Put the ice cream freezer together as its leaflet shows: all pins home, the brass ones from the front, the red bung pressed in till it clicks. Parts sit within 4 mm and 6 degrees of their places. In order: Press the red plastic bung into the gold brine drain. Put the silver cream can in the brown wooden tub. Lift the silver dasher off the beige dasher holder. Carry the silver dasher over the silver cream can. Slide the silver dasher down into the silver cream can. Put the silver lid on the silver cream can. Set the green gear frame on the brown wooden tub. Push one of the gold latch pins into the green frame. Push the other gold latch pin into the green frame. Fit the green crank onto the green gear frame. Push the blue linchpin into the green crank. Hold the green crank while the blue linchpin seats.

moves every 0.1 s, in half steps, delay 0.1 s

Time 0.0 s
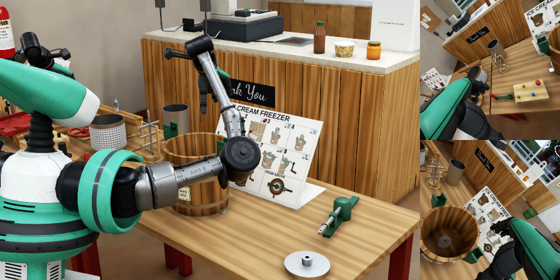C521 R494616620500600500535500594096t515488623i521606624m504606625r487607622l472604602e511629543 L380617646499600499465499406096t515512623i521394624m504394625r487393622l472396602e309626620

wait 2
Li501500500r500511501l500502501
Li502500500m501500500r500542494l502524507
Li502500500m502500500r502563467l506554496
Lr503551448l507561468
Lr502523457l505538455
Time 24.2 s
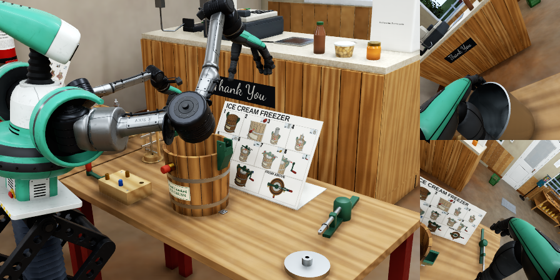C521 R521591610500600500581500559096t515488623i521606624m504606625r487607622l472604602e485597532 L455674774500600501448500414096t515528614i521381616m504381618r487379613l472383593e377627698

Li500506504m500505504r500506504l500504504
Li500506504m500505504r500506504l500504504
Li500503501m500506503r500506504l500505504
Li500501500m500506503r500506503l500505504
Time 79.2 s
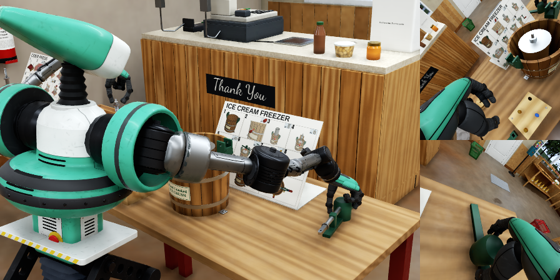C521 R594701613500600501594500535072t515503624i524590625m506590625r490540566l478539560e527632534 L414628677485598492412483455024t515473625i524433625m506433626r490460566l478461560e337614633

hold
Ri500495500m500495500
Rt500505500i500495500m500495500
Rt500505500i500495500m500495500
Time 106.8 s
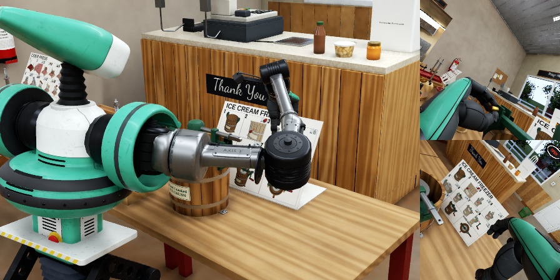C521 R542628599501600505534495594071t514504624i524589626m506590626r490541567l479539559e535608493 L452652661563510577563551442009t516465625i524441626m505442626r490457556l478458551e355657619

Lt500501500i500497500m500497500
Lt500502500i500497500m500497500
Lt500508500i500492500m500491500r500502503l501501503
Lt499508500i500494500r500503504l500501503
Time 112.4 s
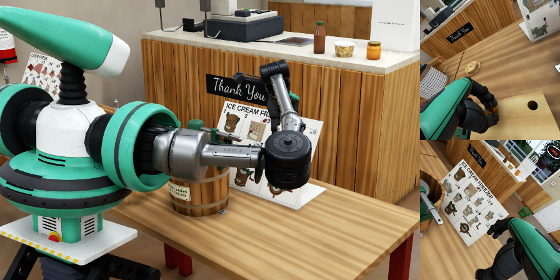C521 R542628599501600504534495594071t514504624i524589626m506590626r490541567l479539559e534608493 L415697677506600498459500409009t515466625i524443627m507441626r490460566l478461560e326625623

L500500500499500502500t500495498i499504498r500500499
Lt501490496i498504497m499504497r500500497l501499498
Lt501486496i498505498m499505498
Lr500500497l501499497
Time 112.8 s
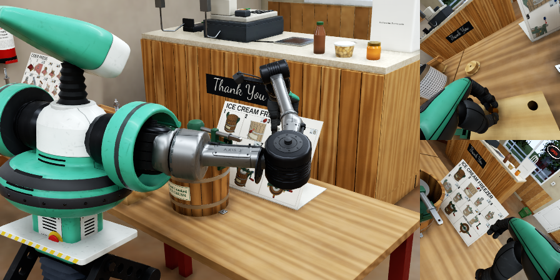C521 R542628599501600504534495594071t514504624i524589626m506590626r490541567l479539559e534608493 L415697678506600497459500409007t515465624i524444625m506442625r490460565l479461559e326625623

Lt501489497i499506498m500505498r500500497
Lm500506497r500500497l500500498
Lr500500497l500500498
hold
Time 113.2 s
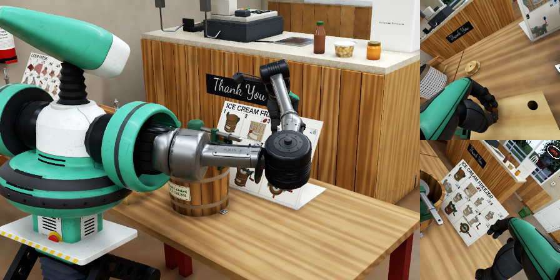C521 R542628599501600504534495594071t514504624i524589626m506590626r490541567l479539559e534608493 L415697678506600497459500409006t515465624i524445626m506442625r490460560l479460555e326625623

L498494499r500499497l500499498
L498478499
L501460498r500499497l500499498
L501448498
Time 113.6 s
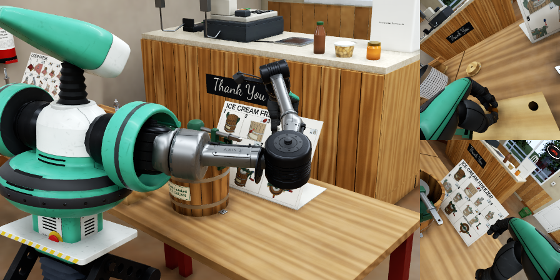C521 R542628599501600504534495594071t514504624i524589626m506590626r490541567l479539559e534608493 L415692677506600497459500409006t515465624i524445626m506442625r490459558l478459553e325624623

L500442500r500499498l500499498
L498438499
L504434495499504502500
L513426485498514509500r500498499
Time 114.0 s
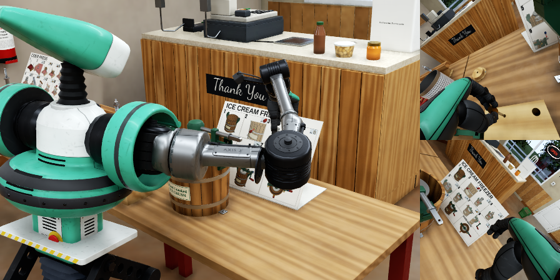C521 R542628599501600504534495594071t514504624i524589626m506590626r490541567l479539559e534608493 L415677677504600497457499410006t515465624i524445626m506442625r490458556l478458551e323620623

L523416472497526513500
L533418460497538519500
L541428454498544524500
L545440449500548528500e549494535
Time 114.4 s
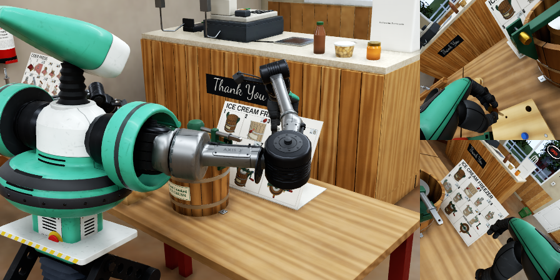C521 R542628599501600504534495594071t514504624i524589626m506590626r490541567l479539559e534608493 L422660668488599497434490426006t515465624i524445625m506442625r490457555l478458551e328618627

L545448449503548528500
L544456450504546527500
L542462449507546526500
L542466449510546526500
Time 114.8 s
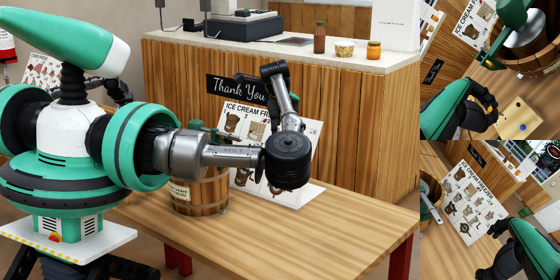C521 R542628599501600504534495594071t514504624i524589626m506590626r490541567l479539559e535608493 L431651657469595509415477453006t515465624i524445625m506442625r490457555l478458551e341617634

L543470448512544526500
L543476448515544526500
L541480448515544526500
L541482448516544524500
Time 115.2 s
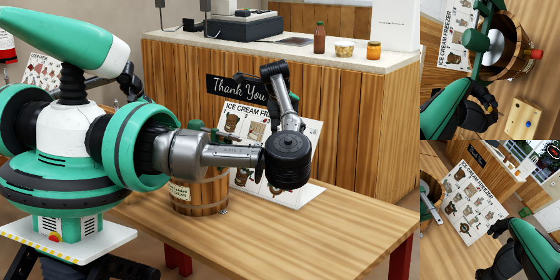C521 R542628599501600504534495594071t514504624i524589626m506590626r490541567l479539559e535608493 L439645647458585532409463480006t515465624i524445626m506442625r490457555l478458551e355615639

L541484448519544521500
L539488447522546518500e556480508
L538492448522546518500
L536494450524544518500
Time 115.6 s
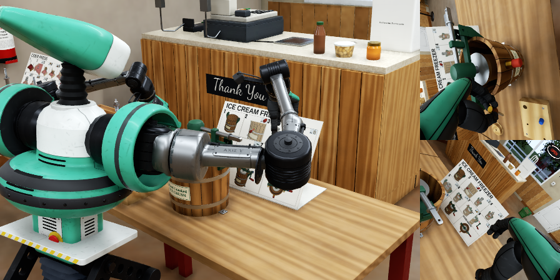C521 R542628599501600504534495594071t514504624i524589626m506590626r490541567l479539559e535608493 L448643636463572559413451504006t515465624i524445626m506442625r490457555l478458551e368612641

L536496450524544515500
L539498449527544512500
L538500451526544509500
L535502451526546509500
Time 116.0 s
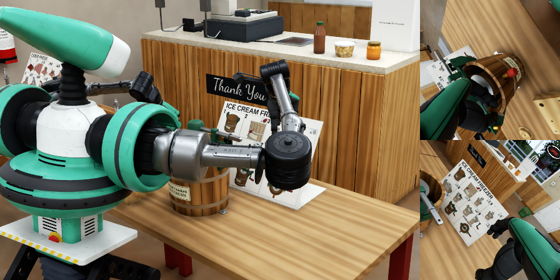C521 R542628599501600504534495594071t514504624i524589626m506590626r490541567l479539559e535608493 L456642628478557579420443519006t515465624i524445626m506442625r490457555l478458551e379609640

L535506454526546506500
L535508454527546502500
L537512455527546502500
L539514457527546499500
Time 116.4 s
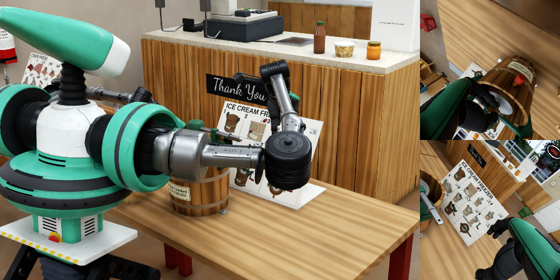C521 R542628599501600504534495594071t514504624i524589626m506590626r490541567l479539559e535608493 L467643617511536593433434534006t515465624i524445626m506442625r490457555l478458551e387608639

L537516458527546496500e515490497
L538518461525548495500
L541520464524548494500
L544524466522548489500
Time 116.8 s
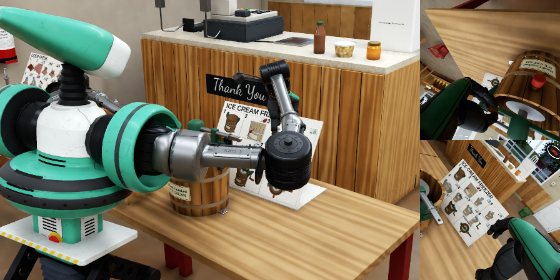C521 R542628599501600504534495594071t514504624i524589626m506590626r490541567l479539559e535609493 L475646609541519589442430542006t515465624i524445626m506442625r490457555l478458551e389607638

L546526473519546487500
L540522486513536490500
L533516498509524492500
L520510504504514495500
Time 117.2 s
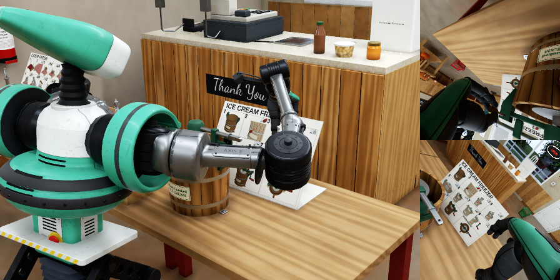C521 R542628599501600505534495594071t514504624i524589626m506590626r490541567l479539559e535609493 L485650605564506576449429548006t515465624i524445626m506442625r490457555l478458551e388609638

hold
L500498500
L498498499500500500500
L500498500
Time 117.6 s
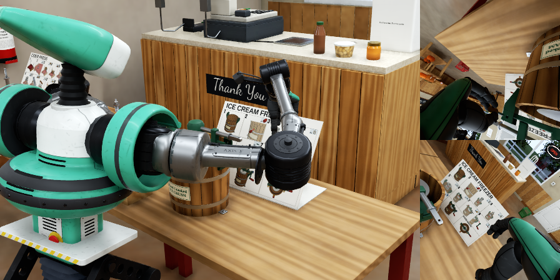C521 R542628599501600505534495594071t514504624i524589626m506590626r490541567l479539559e535609493 L486651605566505575450429549006t515465624i524445626m506442625r490457555l478458551e388609639

L505500507
L508500512
L507500514500502500500
L507500514
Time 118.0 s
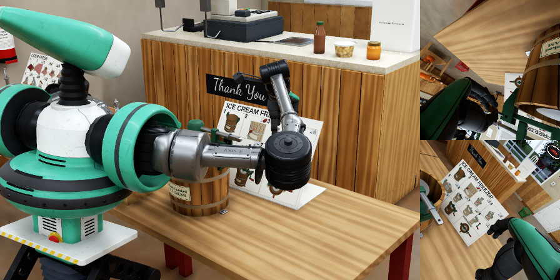C521 R542628599501600504534495594071t514504624i524589626m506590626r490541567l479539559e535609493 L488651607567505574450429550006t515465624i524445626m506442625r490457555l478458551e387609639

L507500511
L508500509
L508500509
L506500508
